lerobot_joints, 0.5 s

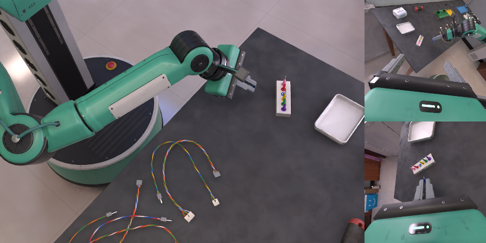R joints 66 14 -72 88 -127 62 58, 677 112 82, 41 50 -76, 30 -86 -40, 5. L joints 32 64 -3 106 -76 80 -14, 569 391 270, 43 -66 -62, -71 -67 23, 110. Torso joints 575. Camera 934 -374 853, -36 35 -87, 77 64 -6
{"right_j1.pos": 66.4, "right_j2.pos": 13.7, "right_j3.pos": -71.7, "right_j4.pos": 87.6, "right_j5.pos": -126.9, "right_j6.pos": 61.7, "right_j7.pos": 58.2, "right_grip.pos": 4, "left_j1.pos": 31.8, "left_j2.pos": 64.5, "left_j3.pos": -3.4, "left_j4.pos": 106.0, "left_j5.pos": -76.2, "left_j6.pos": 80.4, "left_j7.pos": -14.3, "left_grip.pos": 100, "t1.pos": 575.0}

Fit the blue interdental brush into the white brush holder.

{"right_j1.pos": 66.2, "right_j2.pos": 9.5, "right_j3.pos": -80.5, "right_j4.pos": 87.2, "right_j5.pos": -154.0, "right_j6.pos": 55.0, "right_j7.pos": 55.6, "right_grip.pos": 0, "left_j1.pos": 31.9, "left_j2.pos": 64.5, "left_j3.pos": -3.5, "left_j4.pos": 106.0, "left_j5.pos": -76.2, "left_j6.pos": 80.4, "left_j7.pos": -14.2, "left_grip.pos": 100, "t1.pos": 575.1}
